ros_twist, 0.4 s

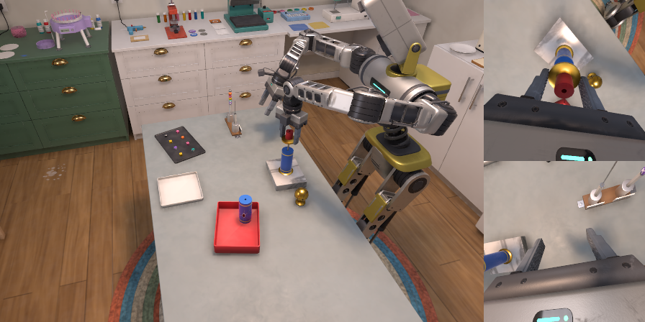R 441 -280 984, 43 -2 -90, -5 -100 0, 76. L 431 -29 998, 0 0 -100, -47 88 0, 55. Base. Camera 906 974 1787, -21 -74 -64, -96 28 0

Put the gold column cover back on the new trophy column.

right_twist: {linear: {x: 0.000, y: 0.000, z: 0.000}, angular: {x: 0.00, y: 0.00, z: 0.00}}
right_gripper: {position: 0.076}
left_twist: {linear: {x: -0.001, y: 0.000, z: -0.022}, angular: {x: 0.00, y: 0.00, z: 0.00}}
left_gripper: {position: 0.045}
cmd_vel: {linear: {x: 0.000, y: 0.000}, angular: {z: 0.000}}
